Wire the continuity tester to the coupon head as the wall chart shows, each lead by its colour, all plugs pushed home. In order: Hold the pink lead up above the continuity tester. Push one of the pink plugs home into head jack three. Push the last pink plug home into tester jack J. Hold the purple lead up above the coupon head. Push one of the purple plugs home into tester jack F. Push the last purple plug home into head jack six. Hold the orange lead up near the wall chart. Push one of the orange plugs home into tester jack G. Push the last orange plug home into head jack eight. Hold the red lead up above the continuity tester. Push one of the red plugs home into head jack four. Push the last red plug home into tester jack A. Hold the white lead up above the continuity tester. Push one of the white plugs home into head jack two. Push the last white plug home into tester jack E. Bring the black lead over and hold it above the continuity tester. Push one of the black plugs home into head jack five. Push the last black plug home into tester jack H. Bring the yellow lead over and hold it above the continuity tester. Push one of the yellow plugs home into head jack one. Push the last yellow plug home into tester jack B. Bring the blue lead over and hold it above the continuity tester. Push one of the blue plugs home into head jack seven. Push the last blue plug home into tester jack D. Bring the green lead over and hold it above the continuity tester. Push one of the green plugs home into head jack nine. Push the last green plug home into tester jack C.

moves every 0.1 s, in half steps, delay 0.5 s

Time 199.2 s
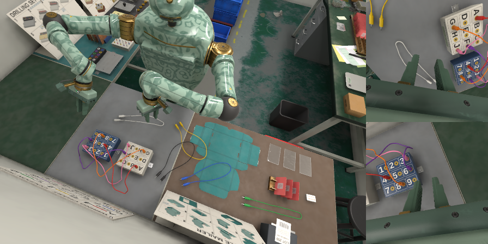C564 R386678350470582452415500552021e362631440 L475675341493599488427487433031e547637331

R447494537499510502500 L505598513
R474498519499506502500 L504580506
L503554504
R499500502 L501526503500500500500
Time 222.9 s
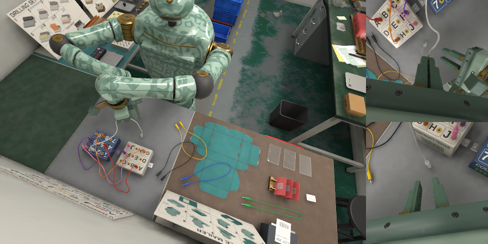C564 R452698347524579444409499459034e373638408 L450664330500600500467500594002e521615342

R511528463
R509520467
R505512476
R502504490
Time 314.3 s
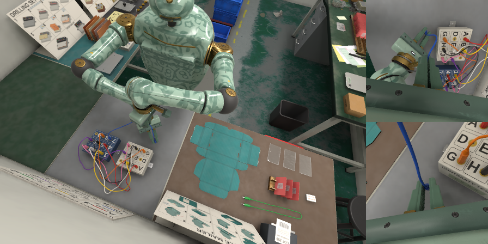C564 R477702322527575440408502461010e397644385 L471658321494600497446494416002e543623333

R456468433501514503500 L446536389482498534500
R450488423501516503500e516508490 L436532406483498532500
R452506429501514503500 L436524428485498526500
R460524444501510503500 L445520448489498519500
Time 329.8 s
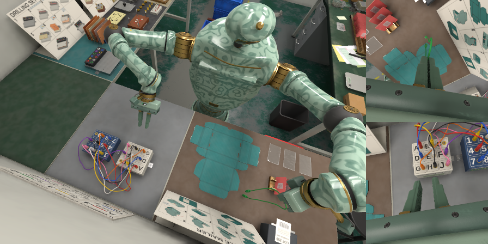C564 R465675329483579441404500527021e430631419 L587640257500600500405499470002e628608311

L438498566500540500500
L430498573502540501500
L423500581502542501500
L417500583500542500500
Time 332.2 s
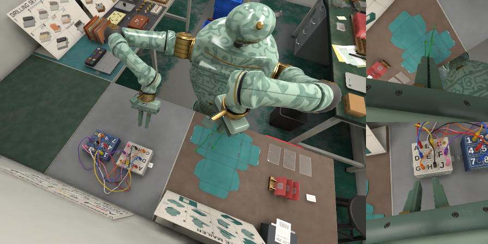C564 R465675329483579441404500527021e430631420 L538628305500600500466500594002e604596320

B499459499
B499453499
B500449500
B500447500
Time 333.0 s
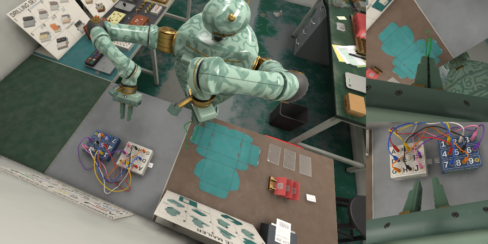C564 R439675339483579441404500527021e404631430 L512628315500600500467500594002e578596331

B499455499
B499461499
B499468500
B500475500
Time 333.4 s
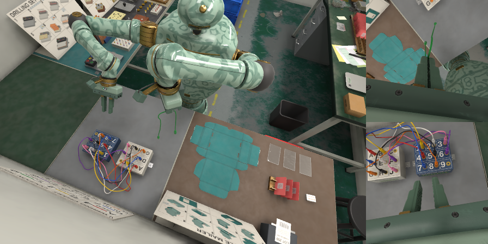C564 R414675349483579441404500528021e382631439 L487628325500600500467500594002e556596339

B500483500
B500492500
hold
hold
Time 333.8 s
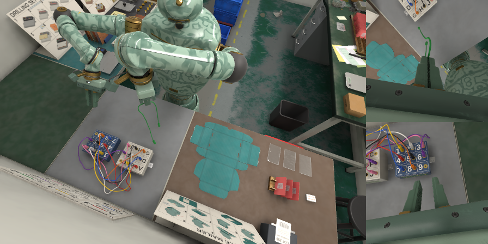C564 R399675356483579441404500528021e366631446 L472628331500600500467500594002e539596346

hold
hold
hold
R528502493500490500500
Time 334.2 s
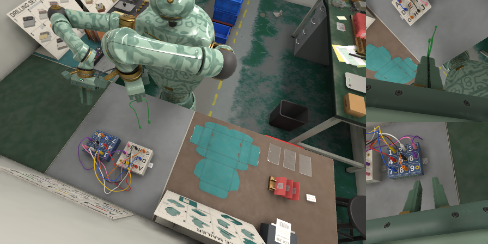C564 R396675357483579441404500528021e362631448 L469628332500600500467500594002e535596347

R556508484500476500500
R584514475500464500500
R607516470500456500500
R619518467500452500500
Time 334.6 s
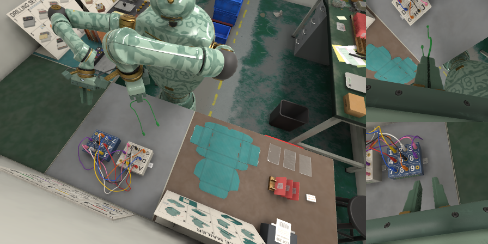C564 R397675356483579441404500527021e362631447 L469628332500600500467500594002e535596347

R622518466498450499500 L502502501
R621518468499450497500e527498420 L502516501
R620520470499448497500 L500532500
R620522470498450499500 L501548498
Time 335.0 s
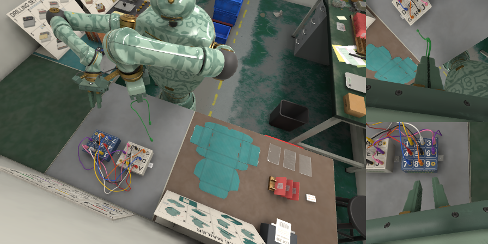C564 R417678351500579439400499499021e364630437 L469628332500600500467500594002e535596347

R613526471500454500500 L503554499
R587542479500464500500 L502546501
R559556488499474497500 L501532503
R529558496499486497500 L498522504
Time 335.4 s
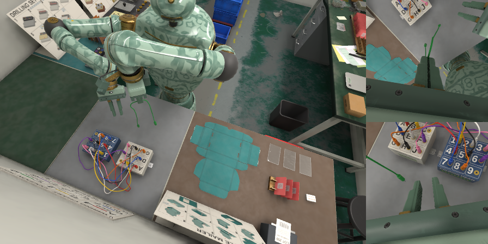C564 R443683344523579443407500462021e370630418 L469633332500600500467500594002e536598345

R507548499 L499516502
R502526501 L502510501
hold
L501498503
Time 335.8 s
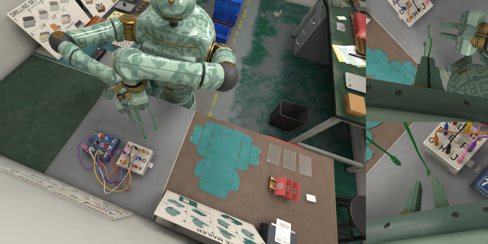C564 R459691340535579450418500442021e378635404 L469642331500600500467500594002e538604341

hold
R499500502
hold
hold
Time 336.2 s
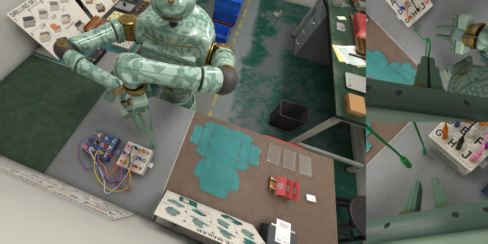C564 R460698339537579451419500441021e379639402 L469644331500600500467500594002e539606340

hold
hold
hold
hold
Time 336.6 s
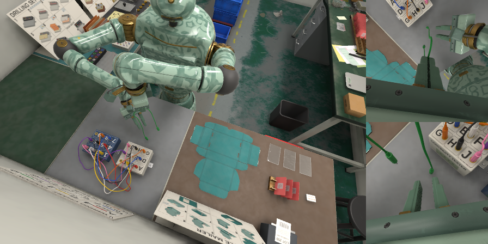C564 R460698339537579450419500441021e378639402 L469644331500600500467500594002e538606340

hold
hold
hold
hold
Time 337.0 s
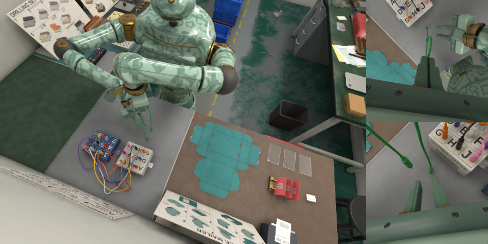C564 R460698339537579450419500441021e378639403 L469644332500600500467500594002e538606340

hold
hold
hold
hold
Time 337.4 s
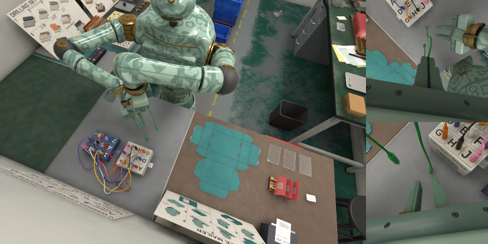C564 R460698339537579450419500441021e378639403 L469644332500600500467500594002e538606340

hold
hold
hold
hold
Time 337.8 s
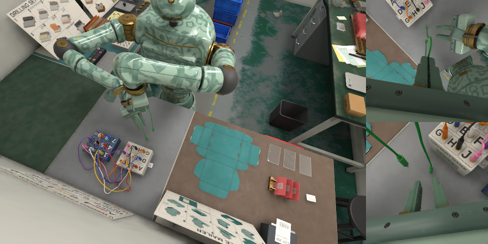C564 R460698339537579450419500441021e378639403 L469644332500600500467500594002e538606340

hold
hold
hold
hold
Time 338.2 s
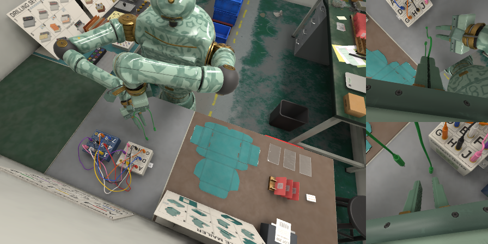C564 R460698339537579450419500441021e378639403 L469644332500600500467500594002e538606340

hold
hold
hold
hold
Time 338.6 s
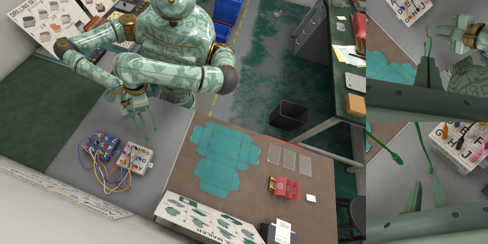C564 R460698339537579450419500441021e378639403 L469644332500600500467500594002e538606340

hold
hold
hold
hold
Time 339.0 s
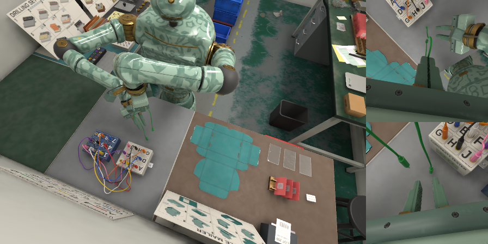C564 R460698339537579450419500441021e378639403 L469644332500600500467500594002e538606340

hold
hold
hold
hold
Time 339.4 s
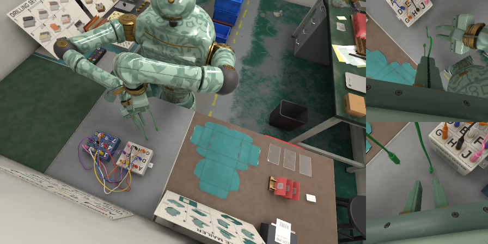C564 R460698339537579450419500441021e378639403 L469644332500600500467500594002e538606340

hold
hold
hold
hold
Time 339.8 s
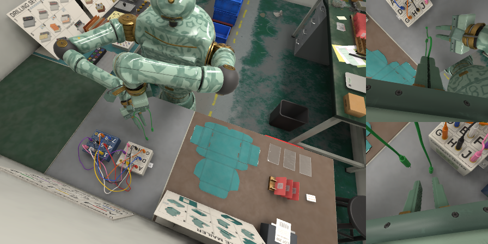C564 R460698339537579450419500441021e378639403 L469644332500600500467500594002e538606340

R504518482504500495513
R508538464509500491500
R513548458511500490500
R517548459509500491500
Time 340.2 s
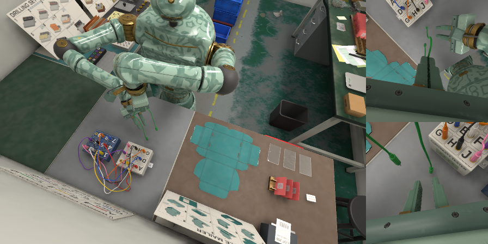C564 R460698339537579450419500441021e378639403 L469644332500600500467500594002e538606340

R517544468505500494500
R516536479
R511520490
hold
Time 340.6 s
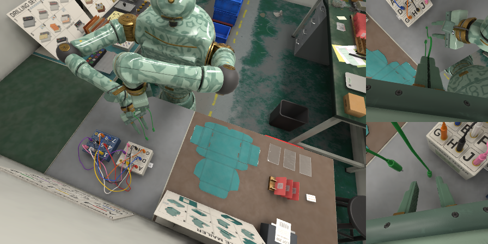C564 R462705333541579455420508441034e382644399 L469644331500600500467500594002e538606340

hold
hold
hold
hold
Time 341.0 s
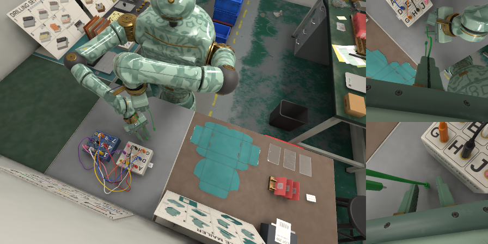C564 R465713328543579457420512441034e386649395 L469644331500600500467500594002e538606340

hold
R499498502
hold
hold
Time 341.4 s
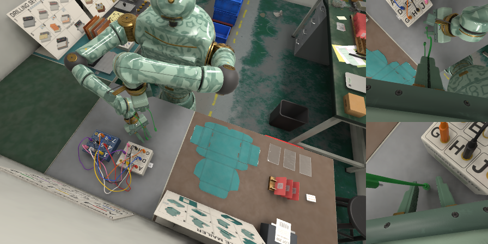C564 R465712328543579457420512441034e386649395 L469644331500600500467500594002e538606340

R500500500
hold
hold
hold
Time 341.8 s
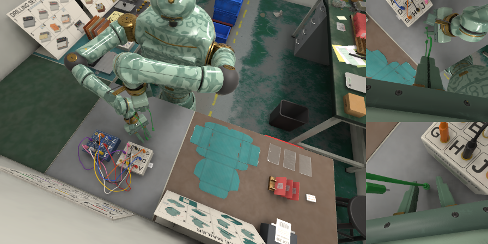C564 R465712328543579457420512441034e386649395 L469644331500600500467500594002e538606340

R499498502500500500466
hold
hold
hold
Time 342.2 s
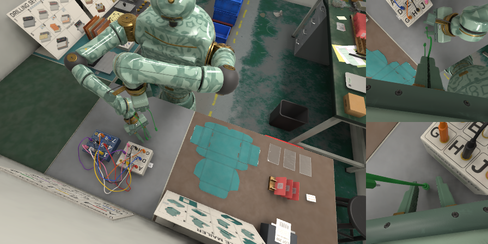C564 R465713328543579457420512441034e386649395 L469644331500600500467500594002e538606340

hold
hold
hold
R496478503 L500482500
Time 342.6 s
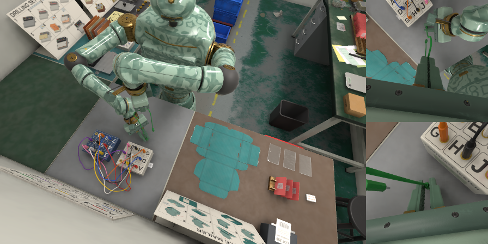C564 R465712328543579457420512441011e386649395 L469644332500600500467500594002e538606340

R487458505500502500500 L499466502
R462444511499508502500 L494456504
R441442517498514504500 L488452503
R427440519498518504500 L480454500
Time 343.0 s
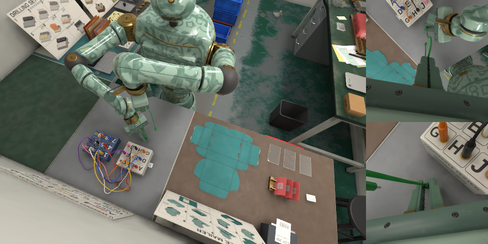C564 R465712328543579457420512441011e386649395 L469644331500600500467500594002e538606340

R424440522498518504500 L474462499
R422440521498518504500 L472474498
R420440520498518504500 L472490498
R417446517498520504500 L472510498
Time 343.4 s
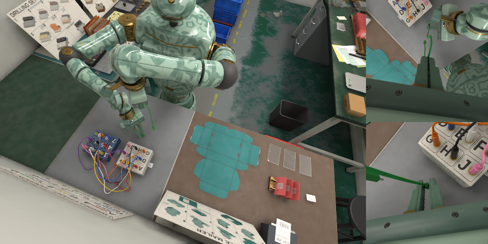C564 R455700330538579453415510447011e380642400 L467634331500600500467500594002e536600344

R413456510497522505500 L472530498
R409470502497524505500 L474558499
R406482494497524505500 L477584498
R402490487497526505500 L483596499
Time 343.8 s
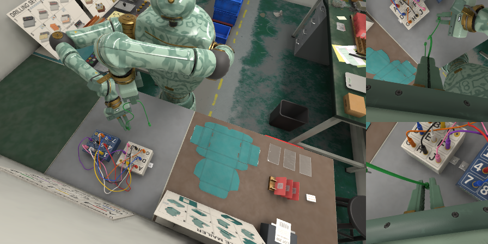C564 R440689334531579448410507458011e371635414 L462630331500600500467500594002e528597349

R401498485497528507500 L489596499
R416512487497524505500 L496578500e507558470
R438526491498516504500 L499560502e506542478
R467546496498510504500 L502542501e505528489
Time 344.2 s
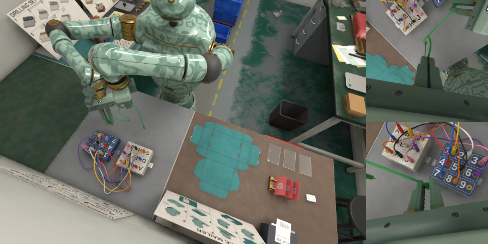C564 R420682335519579442404504474002e366632425 L456642330501600500467500594002e524604346

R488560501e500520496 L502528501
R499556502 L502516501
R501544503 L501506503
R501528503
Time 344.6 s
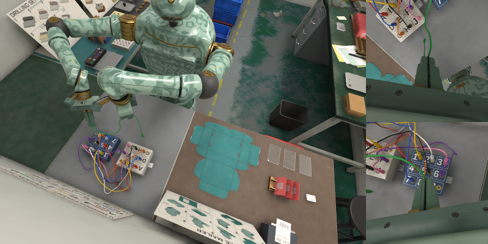C564 R401686332505578438400500491001e365634430 L454661330500600500467500594002e525616340

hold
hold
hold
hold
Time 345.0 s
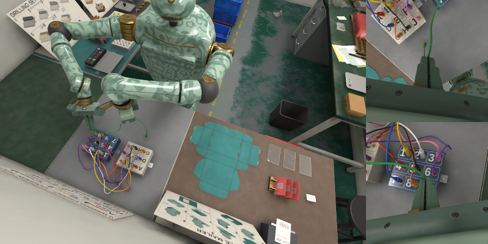C564 R400697332504578438400499492001e365639429 L455665330500600500467500594002e525618339

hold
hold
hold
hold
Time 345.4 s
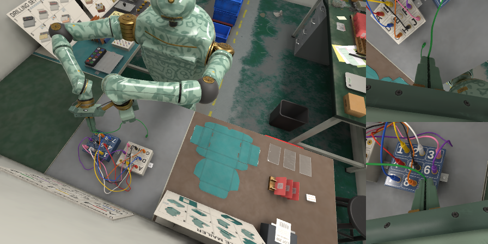C564 R400698332504578438400499492001e365639429 L455665330500600500467500594002e525618339

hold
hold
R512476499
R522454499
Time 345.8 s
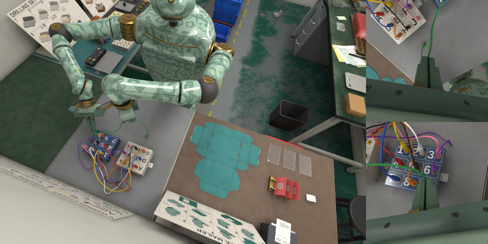C564 R400698332504578438400499492001e365639429 L455665330500600500467500594002e525618339

R531440499
R536434499
R541440497500496500500
R550454497500492500500
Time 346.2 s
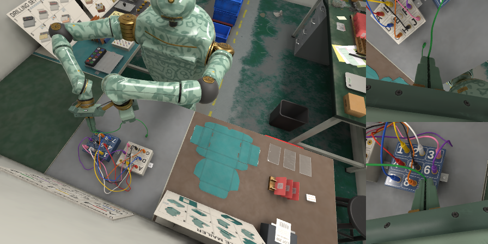C564 R402694331504578438400499492001e365638428 L454665330500600500467500594002e525618339

R561474497500486500500
R572490498500482500500
R578500499501478498500
R582504499501476498500 L502498501
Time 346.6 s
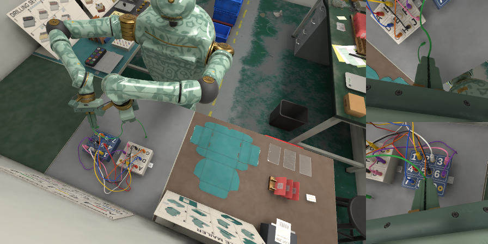C564 R409683331505578438400499491001e366632426 L455665330500600500467500594002e525618339

R580504498500476500500 L504494500
R580504498500478500500e524492458 L507490499
R580504500500478500500 L509486500
R580504500501476498500 L509484500
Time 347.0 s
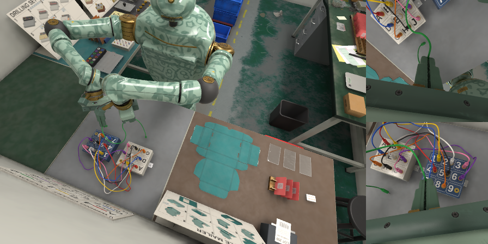C564 R424680331513579439402499479001e369630419 L455665330500600500467500594002e525618339

R580504500501476498500 L511480501
R578506499498476499500 L513478500
R571512500498480499500 L515476500
R559522501500482500500 L516474499
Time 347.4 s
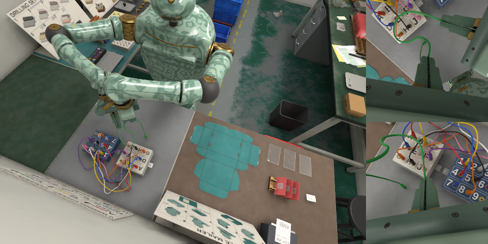C564 R441681330523579443407499462001e375629410 L456663330500600500467500594002e526617339

R546534501500486500500 L516472499
R532548502501492498500 L518474500
R517560501501496498500 L518474500
R505566503500498500500 L516474499
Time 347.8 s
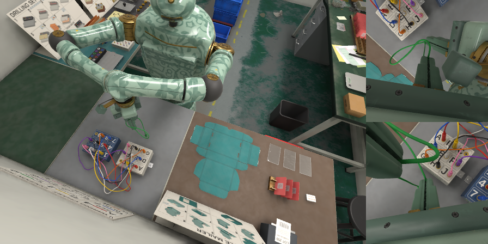C564 R458683330532579447415500447001e381630401 L458658329500600500467500594002e529614339

R501560503 L515474500
R501546503 L515474500
R501526503 L513476500
L513480500
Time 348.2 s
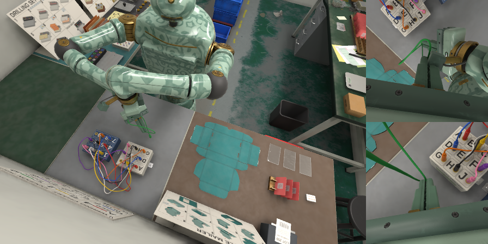C564 R465695330537579451419500441001e385636396 L463652329500600500467500594002e532611340

L512484499
R499498502 L509486500
L506488501
L504492500
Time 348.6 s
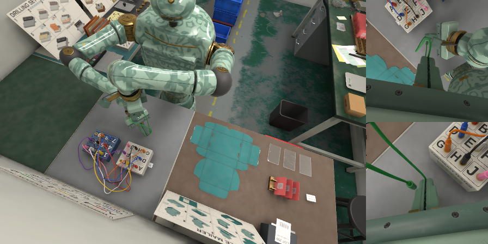C564 R466704330537579451419500441001e386643395 L465647329500600500467500594002e534608340

hold
hold
hold
hold
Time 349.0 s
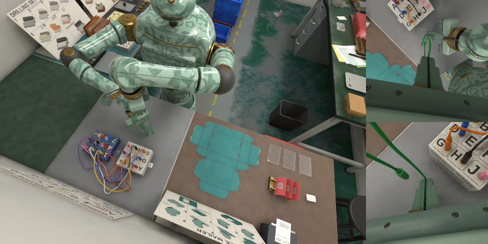C564 R465704330536579450419500441001e385643395 L467644328500600500467500594002e536606341

hold
L501500503
hold
L499498502
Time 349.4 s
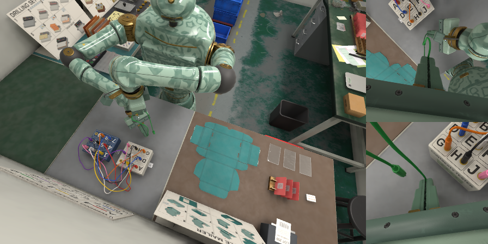C564 R465704330536579450419500441001e385643395 L467644328500600500467500594002e536606341

L499498502
hold
hold
R500498500500500500533
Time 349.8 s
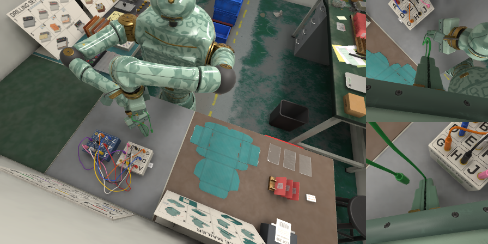C564 R465704330536579450419500441001e385643395 L467644328500600500467500594002e536606341

hold
hold
hold
hold
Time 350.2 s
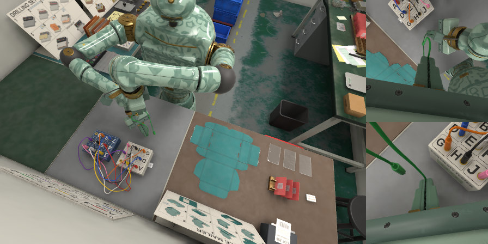C564 R465704330536579450419500441001e385643395 L467644329500600500467500594002e536606341

hold
R501498503
R494492513
R485486522 L501498503
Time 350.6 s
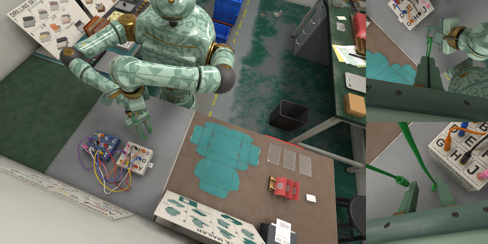C564 R465704330536579450419500441034e385643395 L467644328500600500467500594002e536606341

R478480532 L503498508
R474476536 L505498513
R479478530 L505498513
R485486522 L505498513
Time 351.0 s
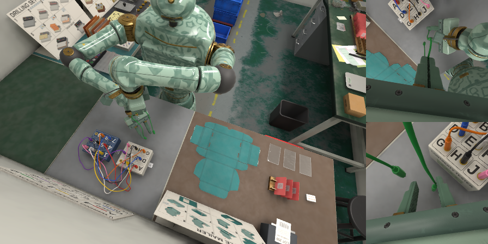C564 R464703331536579450419500441034e385642396 L467644328500600500467500594002e536606341

R493492510
L503500504
hold
hold
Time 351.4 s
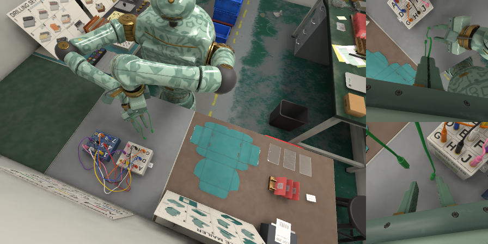C564 R459698338536579450419500441034e379639402 L468644331500600500467500594002e537605341

L499498502
hold
hold
hold
